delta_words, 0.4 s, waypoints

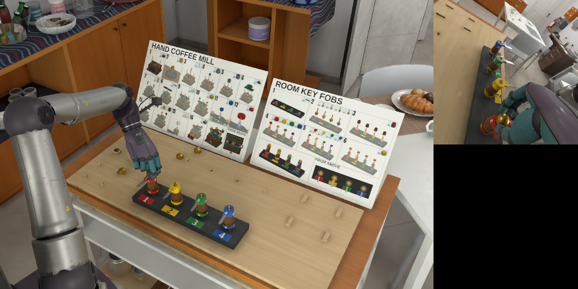R -208 839 959, 0 100 0, 56 0 -83, 17, tips 14 30 124, 24 61 125, 6 63 125, -10 43 56, -22 42 51. Base. Camera 1783, -1 61 79, 100 1 0

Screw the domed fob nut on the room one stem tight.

R right 1 near 1 tipaway 0 open 9t500494500i500505500m500505501r500500500l501500500 B500500500
